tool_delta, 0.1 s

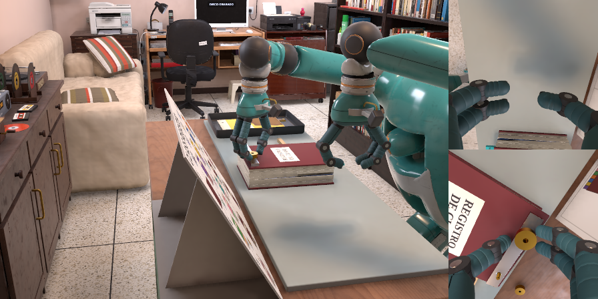R 68 392 1068, 0 100 1, -73 0 -68, 30, tips 0 -24 145, 12 23 146, -12 23 147. L 242 341 841, 1 100 -1, -98 1 -18, 30, tips 0 24 129, 12 -23 131, -12 -23 130. Base. Camera 488, 0 34 94, 100 0 0

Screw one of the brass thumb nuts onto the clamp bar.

R499501501500500444501t500501500i500500500m500500500 L500500500t500500500i500499500m500501500
